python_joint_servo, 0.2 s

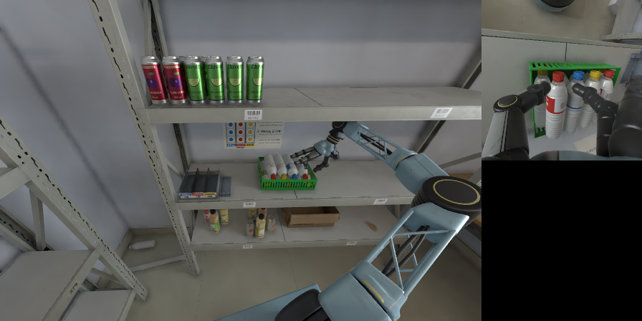R joints 81 69 90 77 -48 91 -79, 649 -414 1089, 7 37 -92, 20 90 38, 40, tips 0 -33 175, 30 122 159, 0 30 178, -30 125 157. Torso joints 481. Base. Head -15 34. Camera 24 180 1652, 80 -22 -56, -27 -96 0
arm.servo_j([1.412, 1.211, 1.565, 1.350, -0.831, 1.592, -1.384])
arm.gripper.move(0.040)
arm.move_thumb(0.000, -0.033, 0.175)
arm.move_index(0.030, 0.122, 0.159)
arm.move_middle(0.000, 0.030, 0.178)
arm.move_ring(-0.030, 0.125, 0.157)
torso.move(0.481)
base.move(0.000, 0.000, 0.000)
head.move(-0.270, 0.595)

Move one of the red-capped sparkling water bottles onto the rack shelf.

arm.servo_j([1.363, 1.232, 1.509, 1.319, -0.821, 1.630, -1.376])
arm.move_index(0.030, 0.126, 0.156)
